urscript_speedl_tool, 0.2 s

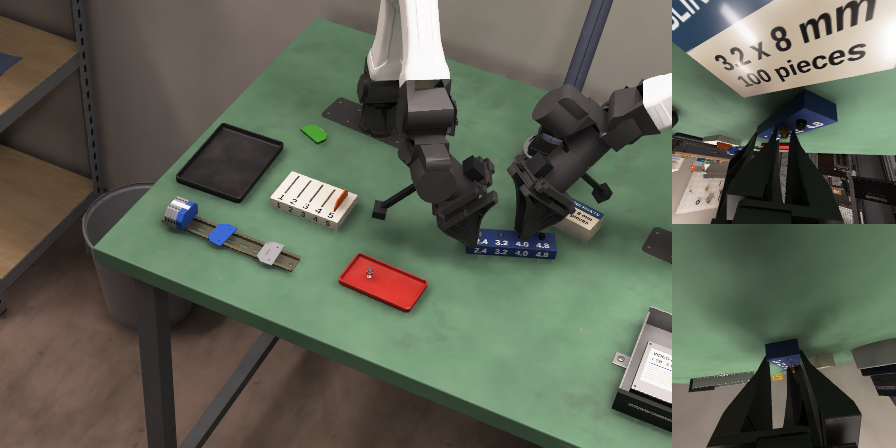R 279 1177 1273, 71 71 -3, 3 0 100, 40. L 365 1169 1277, -61 76 -21, 31 -1 -95, 18. Camera 1204, 4 68 74, 100 -6 0

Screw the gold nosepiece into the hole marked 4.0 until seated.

speedl(in_tool([0.000, 0.000, 0.000, 0.00, 0.00, 0.00]), a=5) # right
rq_move(154) # right
speedl(in_tool([-0.006, 0.000, 0.003, -0.54, 0.00, -0.59]), a=5) # left
rq_move(255) # left
